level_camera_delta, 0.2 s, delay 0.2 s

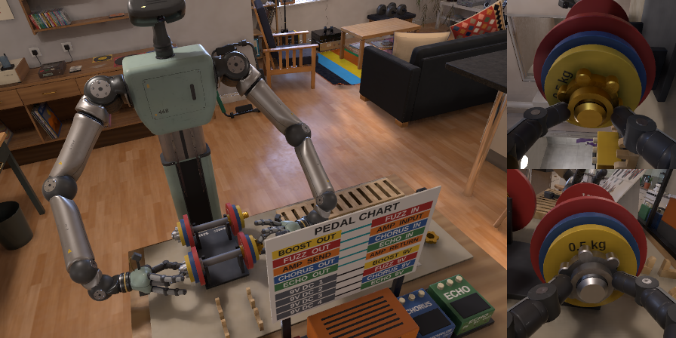R -305 881 694, 96 7 26, 27 -29 -92, 30, tips 0 -24 144, 23 79 145, 0 24 146, -23 80 145. L -41 885 781, -87 -4 -50, -1 100 -6, 31, tips 0 25 144, 23 -84 142, 0 -24 146, -23 -83 142. Base. Camera 980, -5 59 81, 100 8 0

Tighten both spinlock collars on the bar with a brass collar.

R499500503504499501522t500488501i500523485m500511500r500522484 L497499504497502500521t500512501i500481488m500489500r500482487 B500500500
